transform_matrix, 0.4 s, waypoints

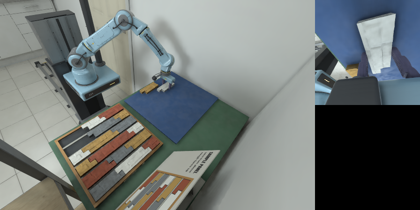R 513 368 30, 0 0 -100, 100 1 0, 49. Camera 1012 -289 700, -43 52 -74, 72 69 7
matrix: -0.015 1.000 0.005 0.513 1.000 0.015 -0.004 0.368 -0.004 0.005 -1.000 0.030; gripper: 0.049

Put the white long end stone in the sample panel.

matrix: 0.011 1.000 0.003 0.513 1.000 -0.011 -0.005 0.364 -0.005 0.003 -1.000 0.055; gripper: 0.039
